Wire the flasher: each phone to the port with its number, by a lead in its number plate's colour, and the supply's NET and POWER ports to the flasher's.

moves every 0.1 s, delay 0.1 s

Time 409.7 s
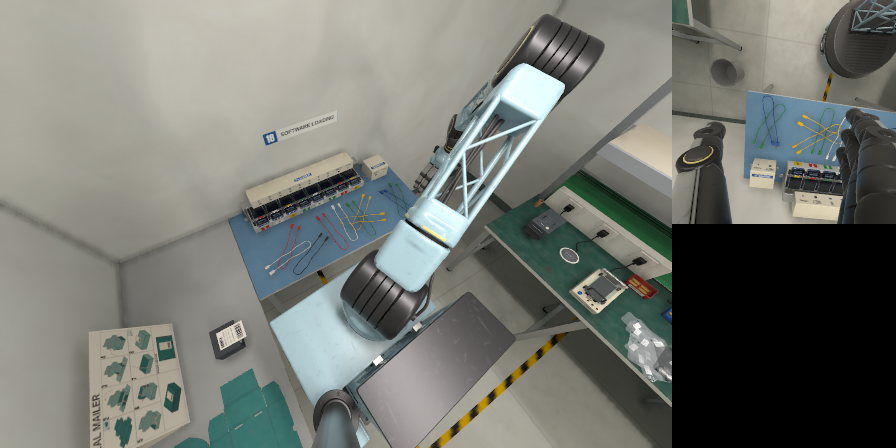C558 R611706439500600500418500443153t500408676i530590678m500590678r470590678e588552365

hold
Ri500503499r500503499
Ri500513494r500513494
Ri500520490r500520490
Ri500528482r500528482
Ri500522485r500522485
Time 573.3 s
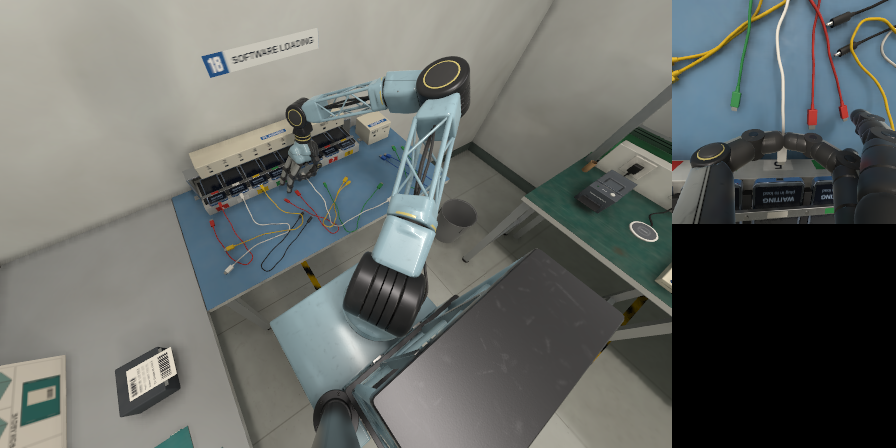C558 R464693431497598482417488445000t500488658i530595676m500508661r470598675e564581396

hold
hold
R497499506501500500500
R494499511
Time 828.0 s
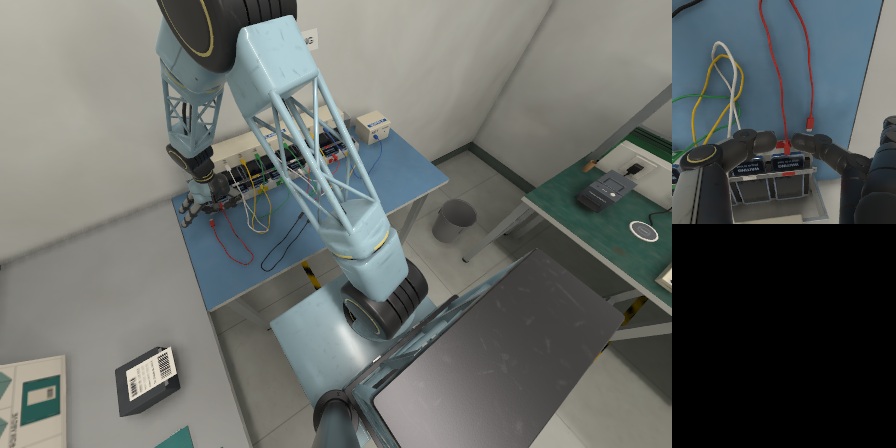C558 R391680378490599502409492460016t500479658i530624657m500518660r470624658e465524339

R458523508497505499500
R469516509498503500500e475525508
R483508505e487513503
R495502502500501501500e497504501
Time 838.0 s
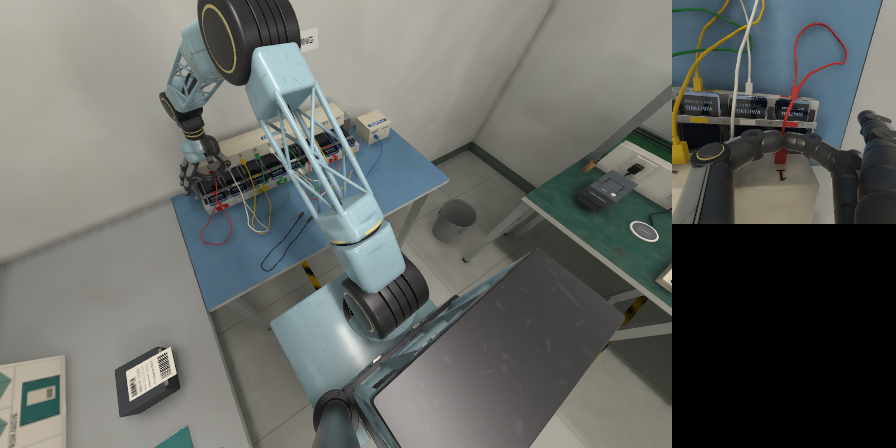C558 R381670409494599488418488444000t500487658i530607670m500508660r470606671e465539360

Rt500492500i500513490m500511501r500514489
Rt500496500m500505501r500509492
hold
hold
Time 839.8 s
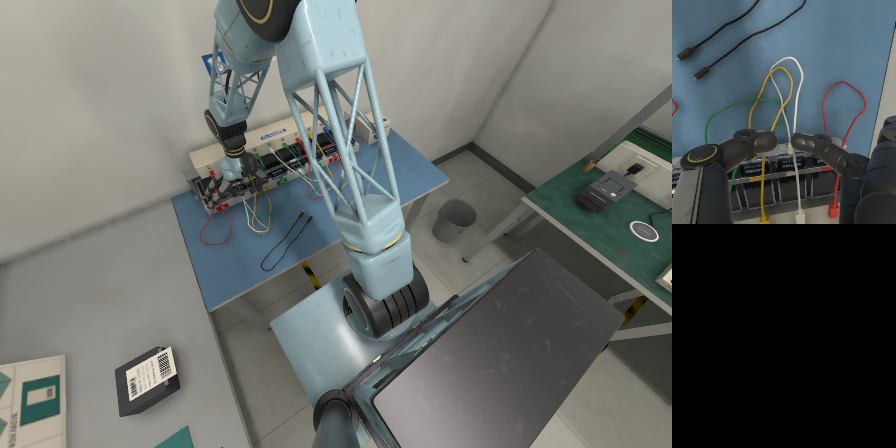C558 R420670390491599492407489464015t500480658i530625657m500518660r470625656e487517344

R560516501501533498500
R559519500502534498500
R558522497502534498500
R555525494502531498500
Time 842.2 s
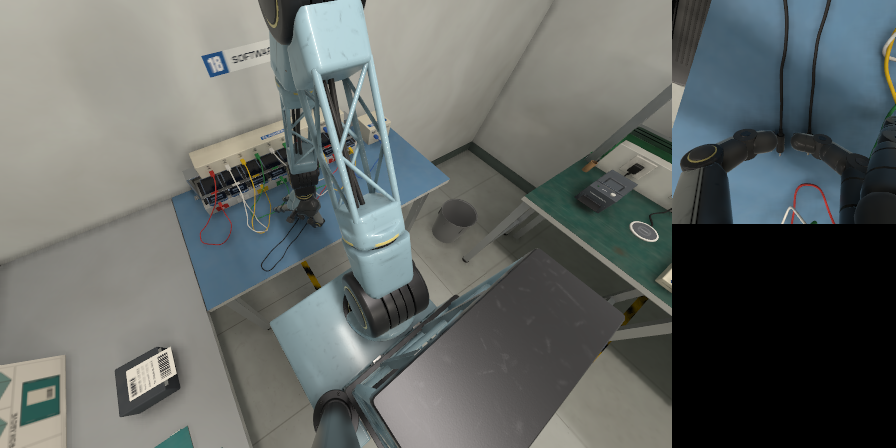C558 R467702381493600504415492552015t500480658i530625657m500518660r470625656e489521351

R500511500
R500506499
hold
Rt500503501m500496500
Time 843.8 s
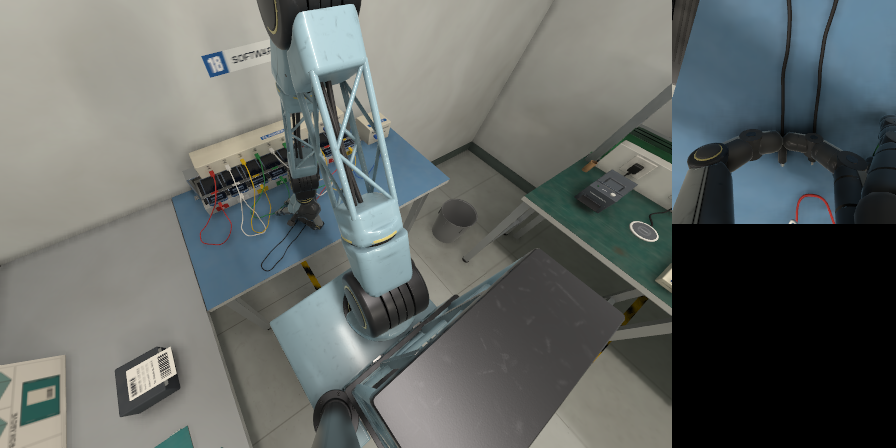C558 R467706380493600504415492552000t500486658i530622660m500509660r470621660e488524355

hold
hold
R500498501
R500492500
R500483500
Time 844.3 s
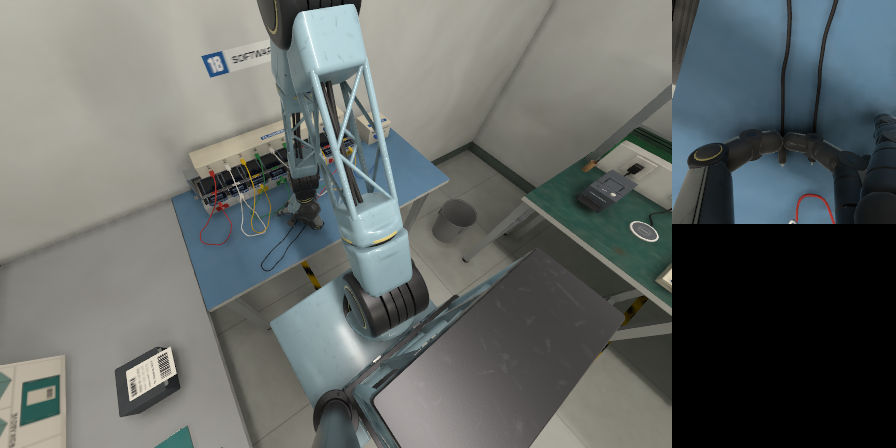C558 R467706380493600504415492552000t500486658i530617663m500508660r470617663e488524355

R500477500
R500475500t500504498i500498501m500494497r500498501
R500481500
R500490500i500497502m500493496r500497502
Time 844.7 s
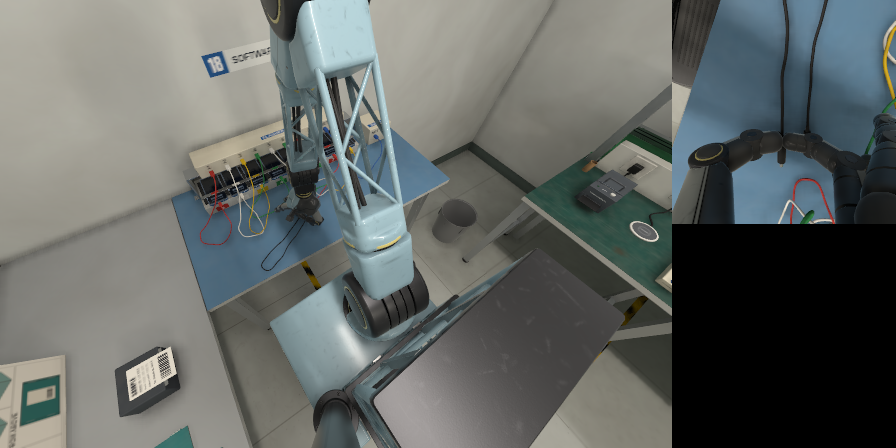C558 R467697380493600505415492552000t500487658i530616664m500508660r470616664e491518347

Rt500505497i500497502m500492495r500497502
hold
Rt500506497i500497502m500490495r500497502
R507499503
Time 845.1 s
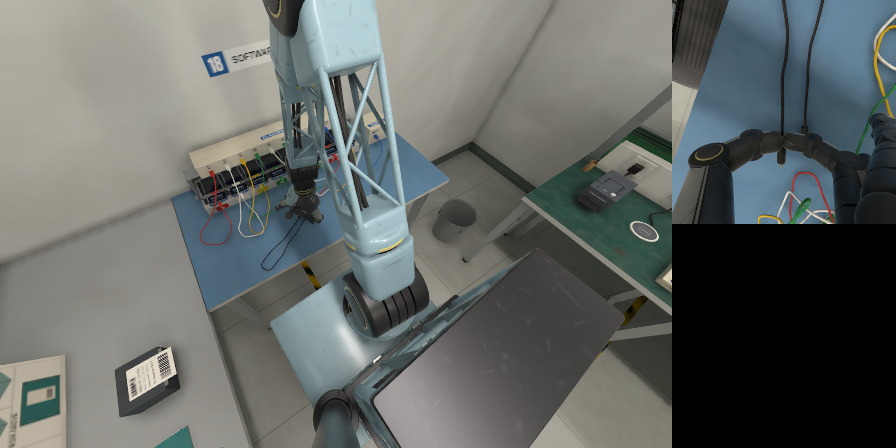C558 R467695380493600504415492552000t500487658i530613666m500508660r470613666e492516344

R520497507t500507496i500497502m500489493r500497502
R536495512t500508496i500497502m500488493r500497502e521496503
R548493516i500497503m500487492r500497502e525495502
R553492518t500509495i500497502m500486491r500497502
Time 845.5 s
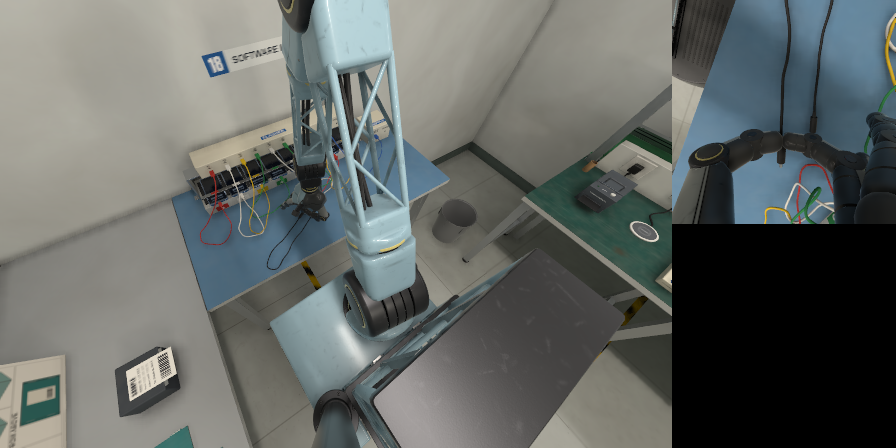C558 R475694383493600504415492552000t500487658i530610668m500507660r470610668e497516345

R555491519i500497502m500485491r500497502
R556492520
R555493520t500510494i500497502m500484490r500497502
R555494521t500511493i500497502m500483489r500496502
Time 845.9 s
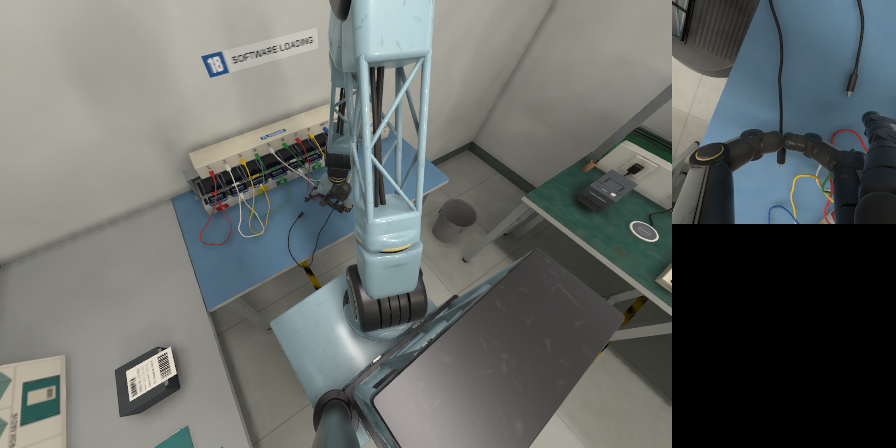C558 R497690391492600504415491551000t500487658i530607670m500507660r470607670e512514346

R555494521
R555495522500501499500t500512493i500497502m500482488r500496502
R554497523i500497501m500481487r500497502
R554498524e522506509
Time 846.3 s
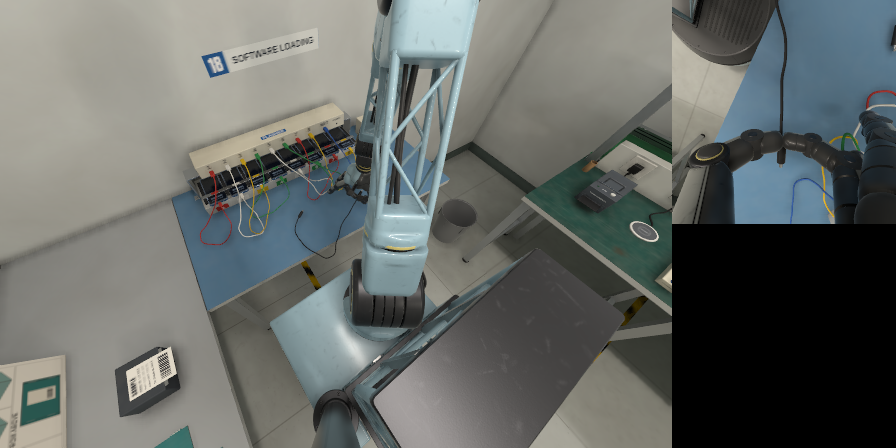C558 R520688400493600504415491552000t500487658i530604672m500507660r470604671e525514347

R554497525t500513492i500497501m500479486r500496502
R553497525
R554498524t500514491i500497502m500478485r500493503
R553498525
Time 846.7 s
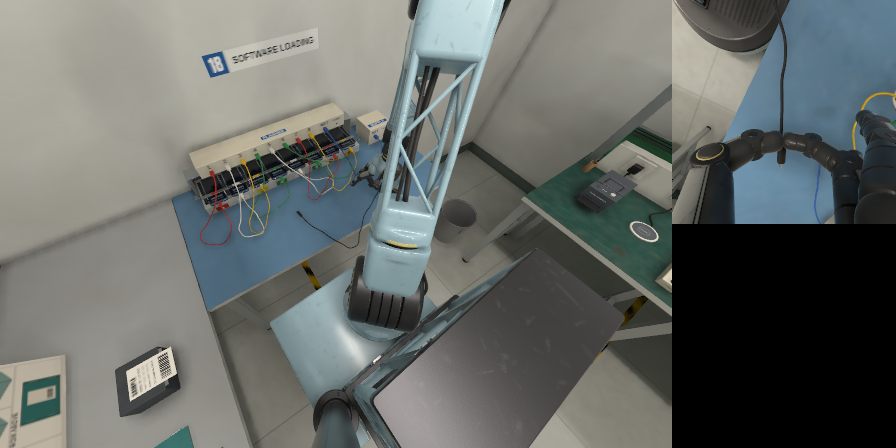C558 R543687410493600504415492552000t500488658i530600673m500507661r470601673e536517351

R552498526t500515490i500496502m500477483r500496502
R551498529
R550498531
R547498535
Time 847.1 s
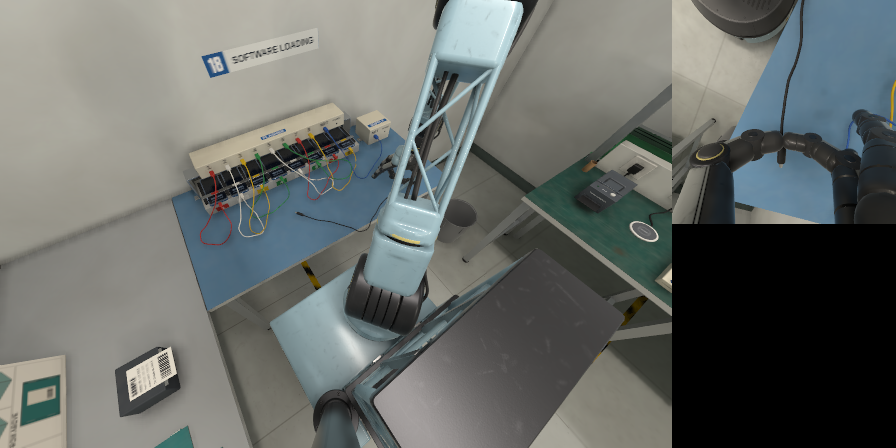C558 R565686421493600504415492552000t500488658i530597675m500507661r470597675e547522356

R545499537i500498501m500476483r500498501
R544500539
R543500540
R541500541
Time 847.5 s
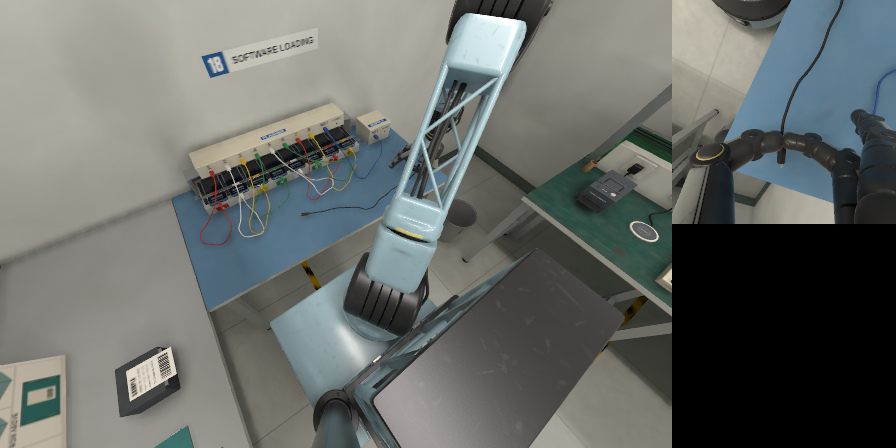C558 R584686436493600504415492552000t500488658i530595676m500507661r470595676e556531363

R538501544
R528502548e509531526
R512502552
R491503553
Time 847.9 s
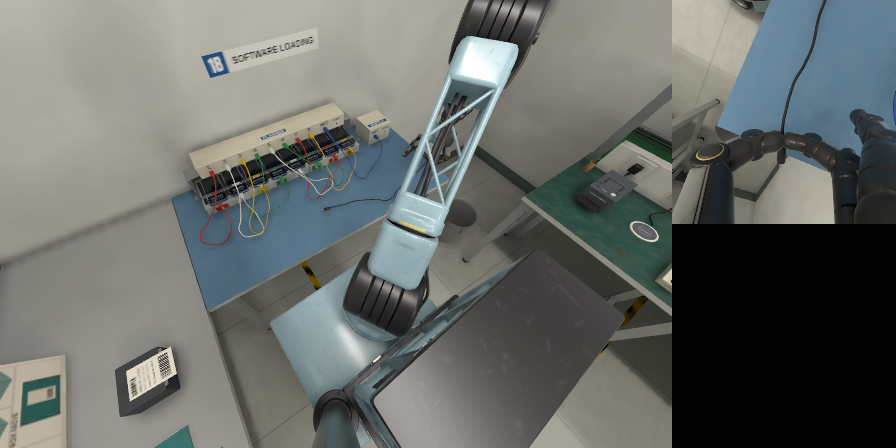C558 R599686455492600504415492552000t500488658i530595676m500507661r470595676e563543373

R475503550
R464500546
R458495542
R464490533500492499500
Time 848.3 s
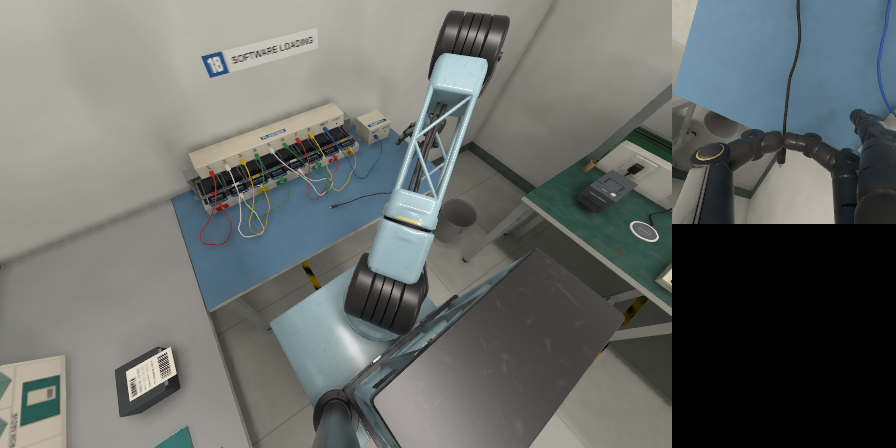C558 R592687476493600504415492552000t500488658i530595676m500507661r470595676e559554384

R476487521499479500500
R486488512497469501500
R490492508497465501500
R489497507497465501500
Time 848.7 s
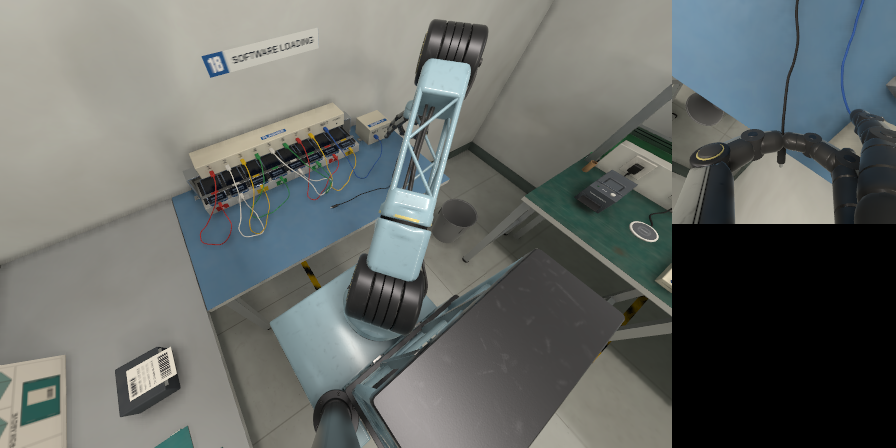C558 R581682486492600499405493529000t500488658i530595676m500507661r470595676e555559388

R490502506496465500500
R491506506496465499500
R491510506496465499500
R489516508497470499500
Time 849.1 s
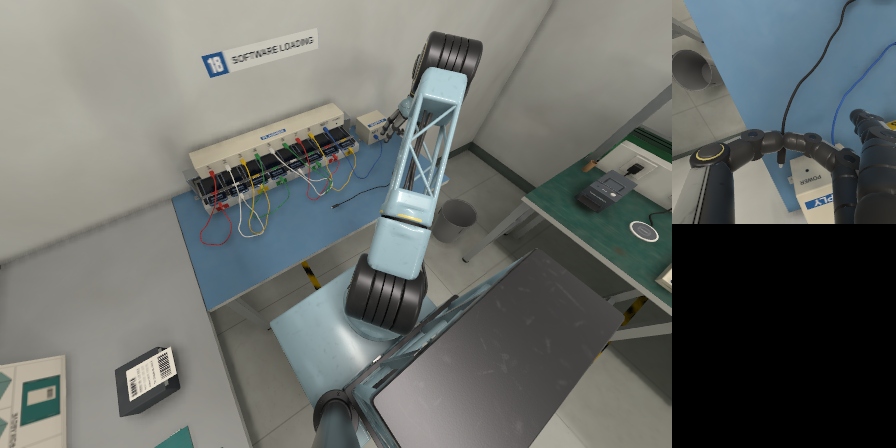C558 R577683488495599491403493478000t500488658i530595676m500507661r470595676e557566392

R485526512498477499500
R481528517498486499500
R480521522499494499500
R485511520
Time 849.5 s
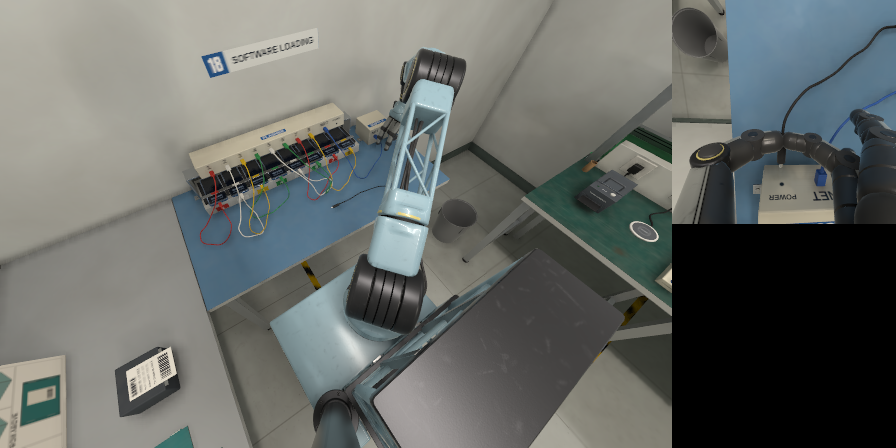C558 R571692493500599485416492446000t500488658i530595676m500507661r470595676e554577398

R492504510501500500500
hold
hold
R501500500
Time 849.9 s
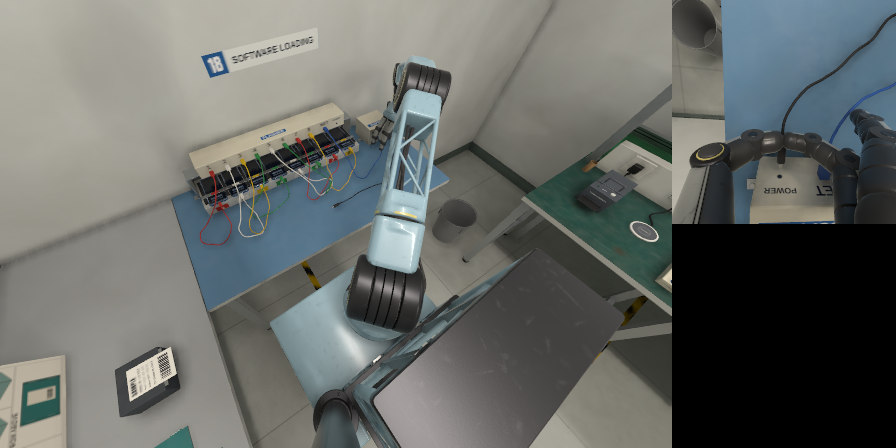C558 R567695498500599486417492445000t500488658i530595676m500507661r470595676e551584401

hold
R499499504500499500500
R496498509
R494500510499499499500
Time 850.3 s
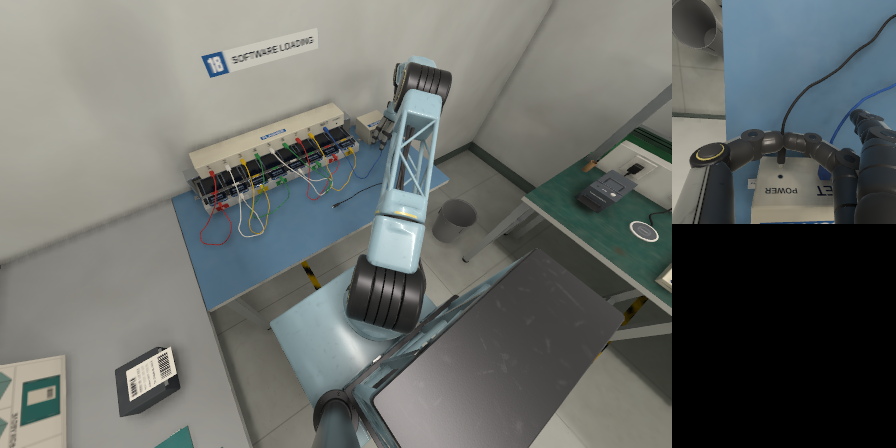C558 R567694499500599486417492445000t500488658i530595676m500507661r470595676e551585402

R496502507
R497502504500499500500
R497502503
R497502503500497500500
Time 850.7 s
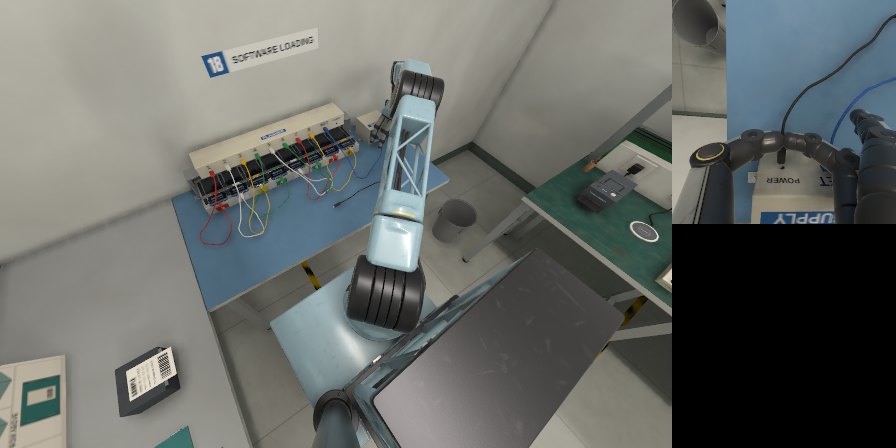C558 R565695502501599485418492444000t500488658i530595676m500507661r470595676e550590403

R496500503500495500500
R495499504500494500500
R494499504500493500500
R493499504500493500500
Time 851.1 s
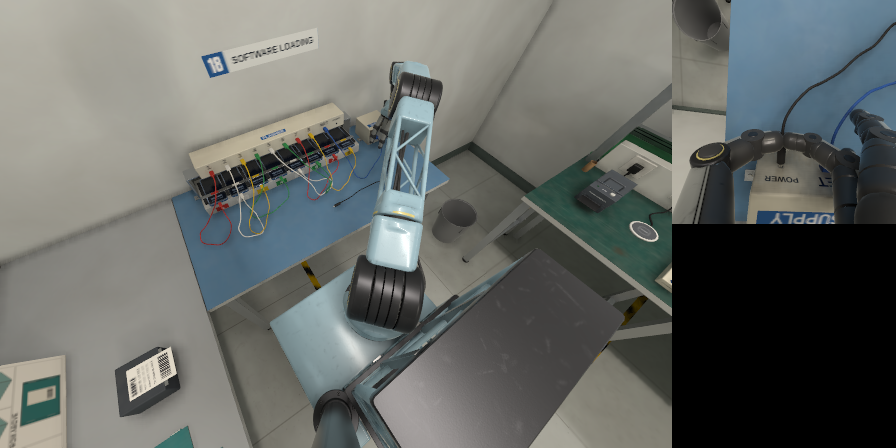C558 R565695503502599485421492439000t500488658i530595676m500507661r470595676e549591404

R493499505500493500500
R491499506501494500500
R489500507501495500500
hold
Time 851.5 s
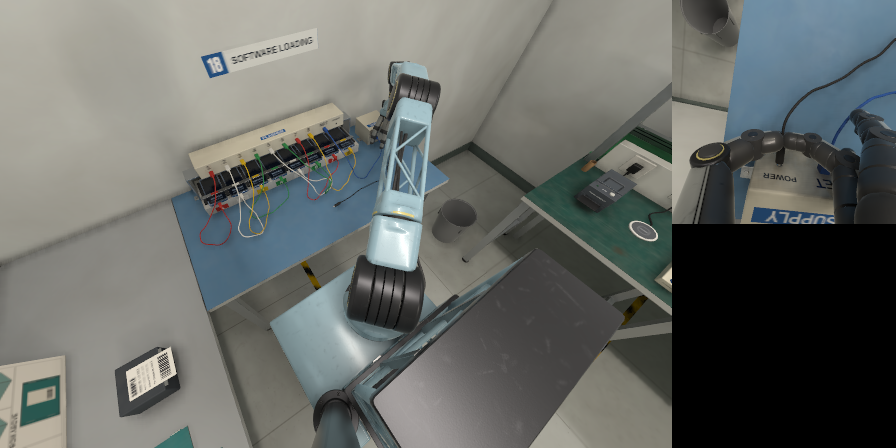C558 R564695504503599485427492432000t500488658i530595676m500507661r470595676e548592405

R489499506
R489499506
hold
R489499505
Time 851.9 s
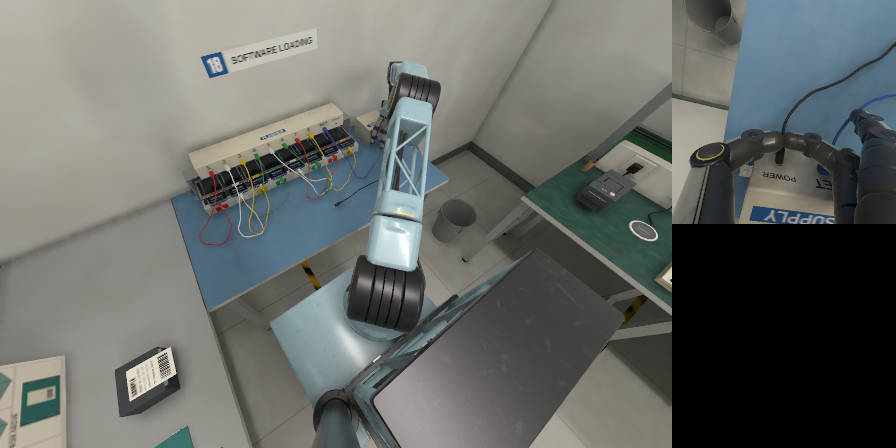C558 R564695504504599486428493431000t500488659i530595676m500507661r470595676e548591405

R492499502
R494500500
R497500499
R497500498
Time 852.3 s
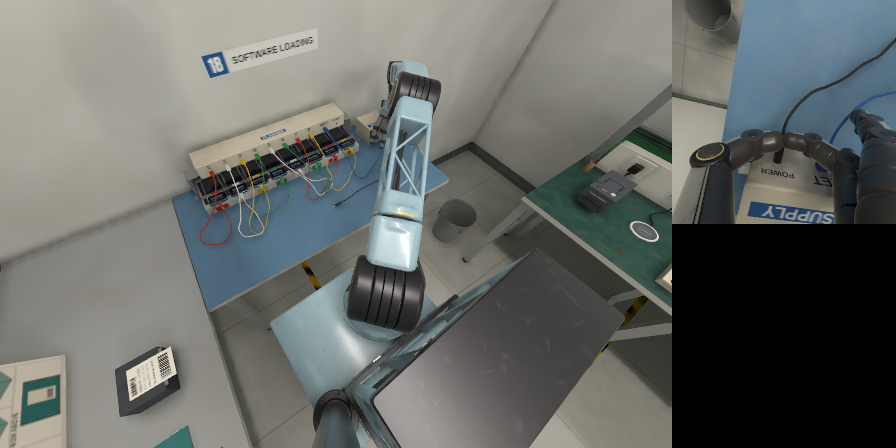C558 R564695504504599486428493431000t500487659i530595676m500507661r470595676e548590404

hold
hold
R498500499t500516489
Rt500514491i500504498m500480485r500504499
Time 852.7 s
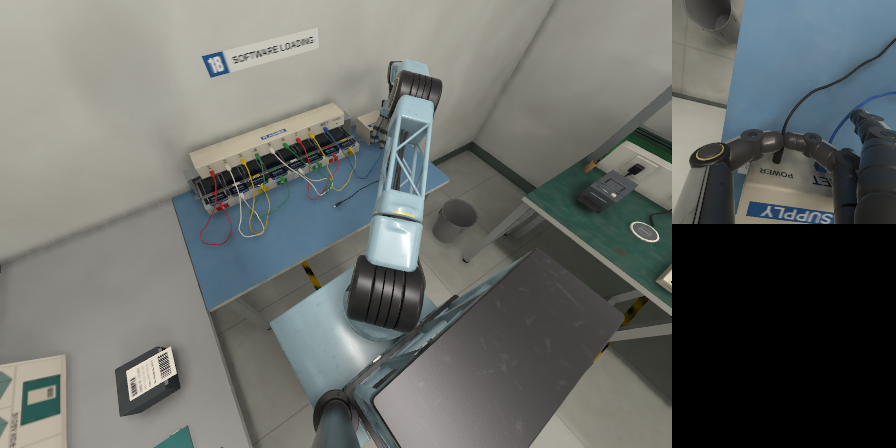C558 R564695503503599486428493431000t500487659i530595676m500507661r470595676e548590404

Rt500505495i500516492m500492492r500516492
Rt500496499i500522487m500506498r500518490
R497501499t500493500i500524484m500510499r500519488
Rt500493500i500517487m500512500r500516489
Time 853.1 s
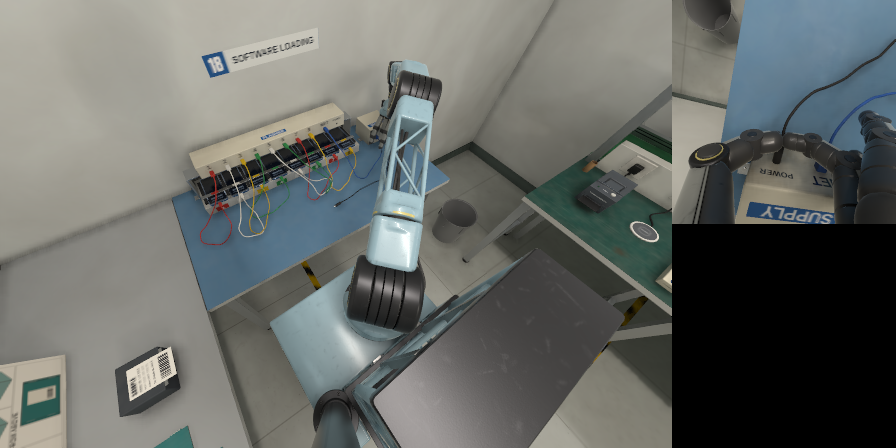C558 R564695503503599486428493431000t500486658i530608670m500508660r470607670e548590404

Rt500493500m500508501r500513490
Rt500496500m500503501
Rt500499500r500503497
Rt500501500m500499500
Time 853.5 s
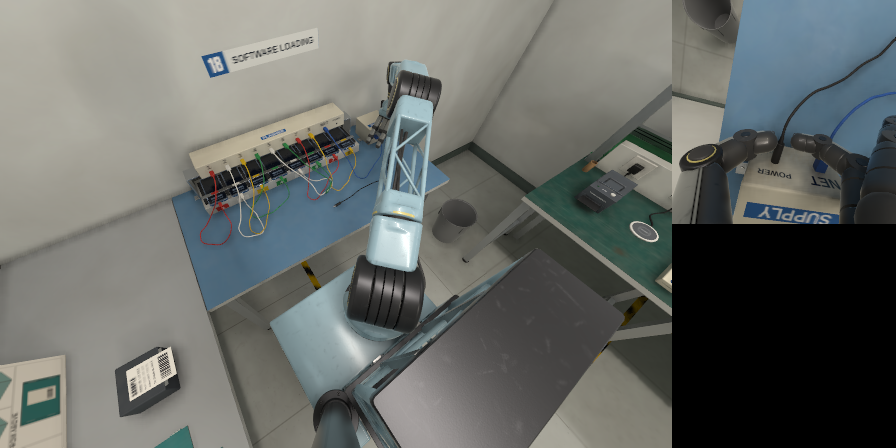C558 R563695503504599486428493430016t500479658i530624657m500518660r470624658e548590404

hold
hold
R502487497t500499500m500501500
R503474493
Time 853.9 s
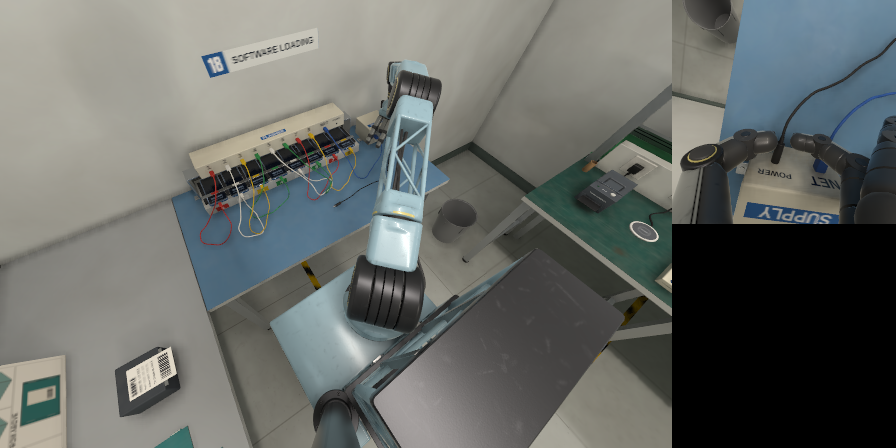C558 R563695503504599486429493430015t500480658i530625657m500518660r470624657e548590404

R500465482500497500500e508460484
R494466471499494501500e517451476
R490466463499491501500e526447469
R487466458500489502500e523445465
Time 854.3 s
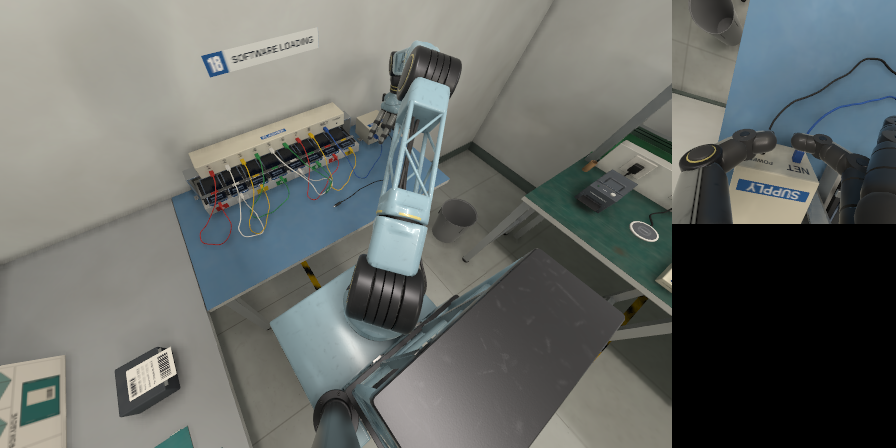C558 R562681495504599486433492426017t500479658i530625657m500519660r470624657e552575397

R481470454500487502500e512445464
R475475451499485502500
R470483450499483502500
R467490451499482503500
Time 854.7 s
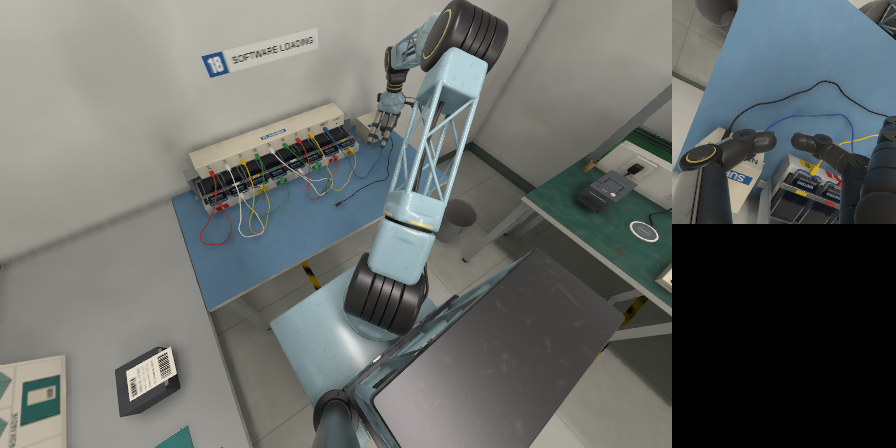C558 R554670476505599488449492414017t500479658i530625657m500519660r470624657e557551382

R463495452498481503500
R461498453498480503500
R461500453498480503500
R461500453498480503500
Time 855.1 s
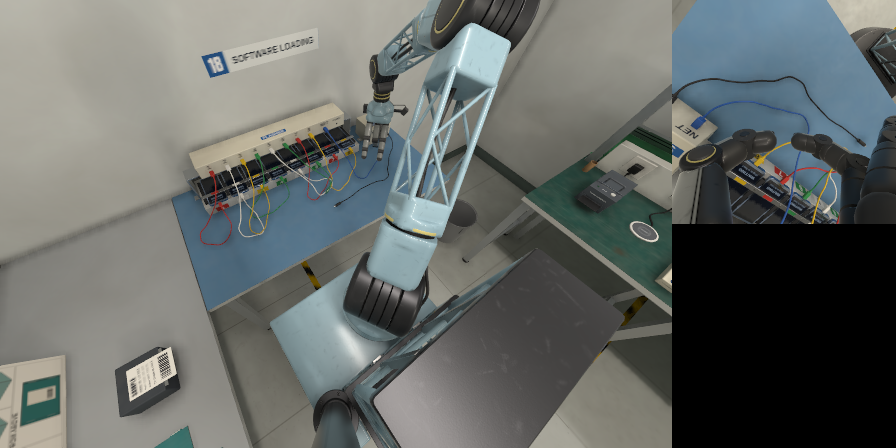C558 R539668456505599489475490404017t500479658i530625657m500519660r470624657e555536370

R460500453498479503500
R461501454498479502500
R462503454497480502500
R462507454497482502500
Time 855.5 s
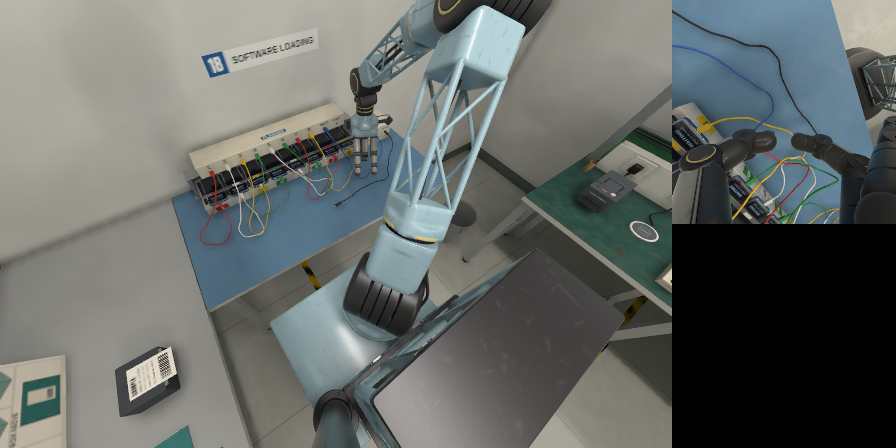C558 R522668436506599489505488401017t500479658i530625657m500519660r470624657e551527361

R463515455497482502500
R466523457498483502500
R470532460498485502500
R474538464498487502500
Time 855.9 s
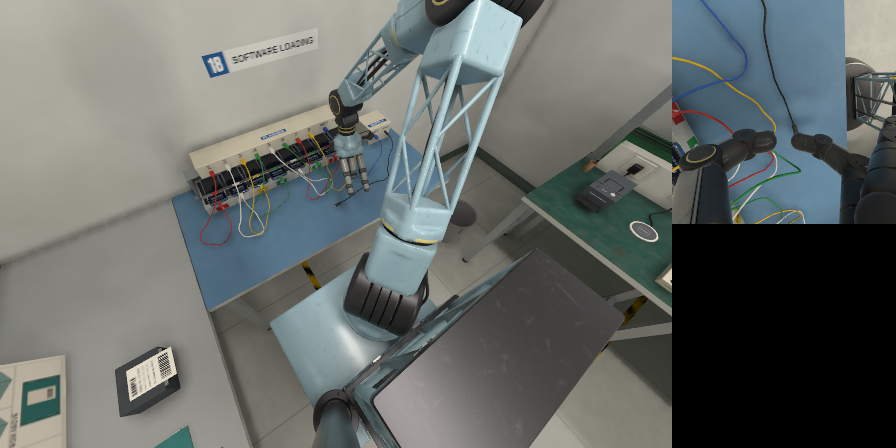C558 R508676418507599488530486406017t500479658i530625657m500519660r470625657e546523358

R479537469498489501500
R484531476499492501500
R490520485499496501500
R495509493
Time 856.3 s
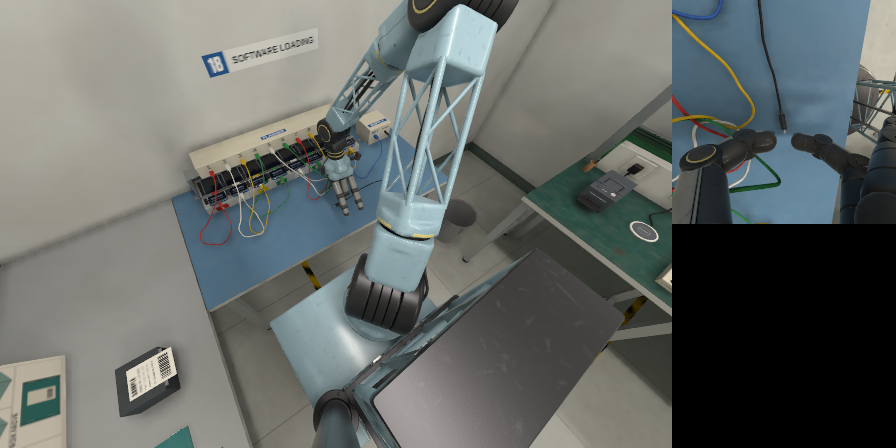C558 R500690406507599486544485411017t500479658i530625657m500519660r470625657e542528364

R499502499500499500500
hold
R500500500500500500500
R503505501
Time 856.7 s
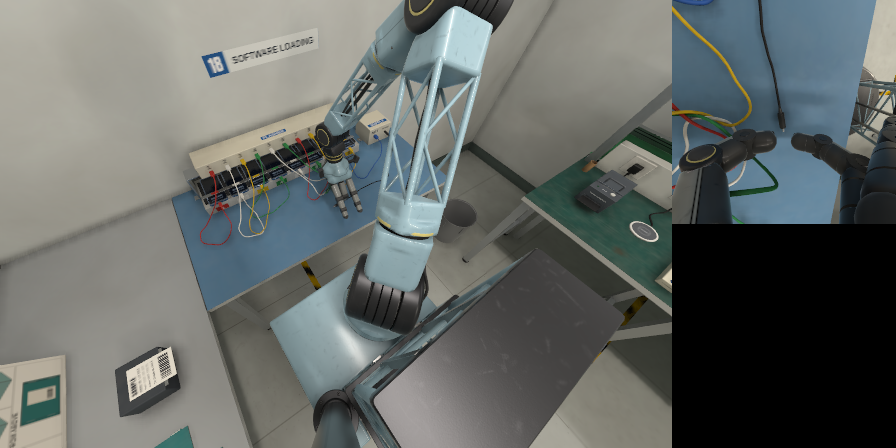C558 R499691405507599486545485412017t500479658i530625657m500519660r470625657e541529366

R509514503
R512521504
R511523504500499500500
R507520503
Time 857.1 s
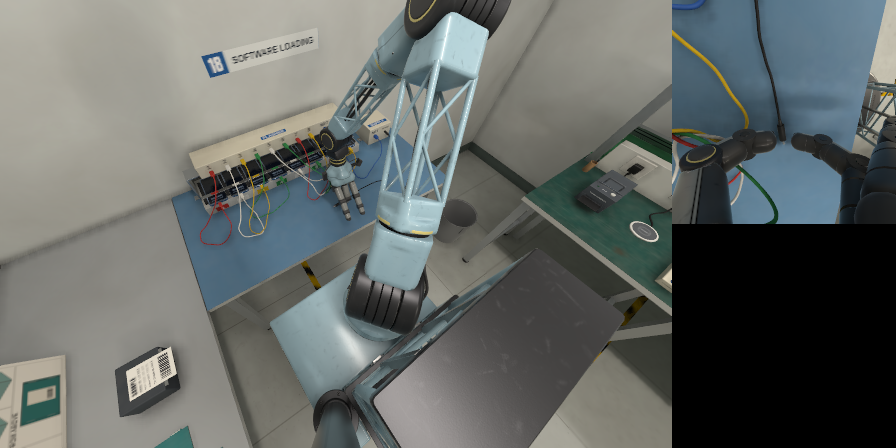C558 R502698406507599486545484412017t500479658i530625657m500519660r470625657e542532369

R504517502
R502514501
R501512501
R500508500
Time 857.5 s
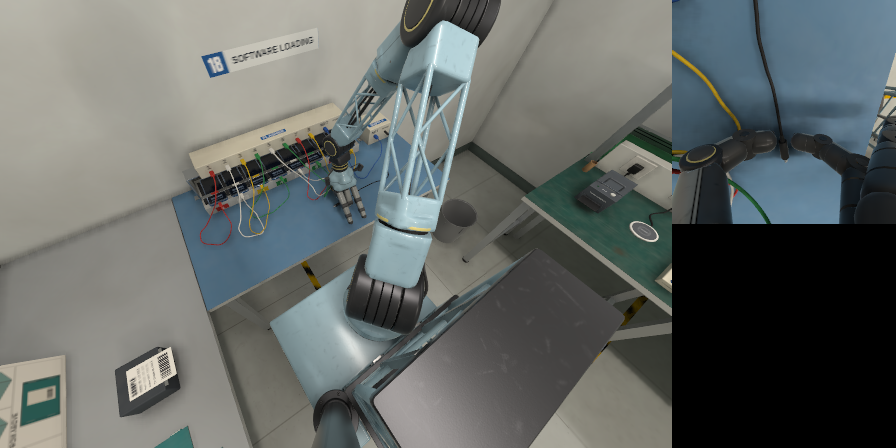C558 R504705407507599486545484412017t500479658i530625657m500519660r470625657e543537374

R500504500
hold
Rt500499502
Rt500502502m500496500
Rt500504502m500495500
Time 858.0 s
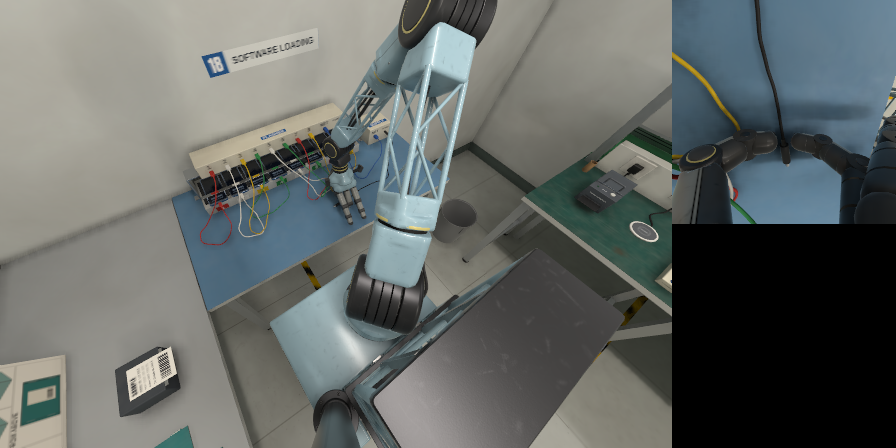C558 R504706407507599487546485412016t500480656i530625657m500519660r470625657e542538375

Rm500495500
Rt500503501m500495500
Rt500503501m500495500
Rm500495500
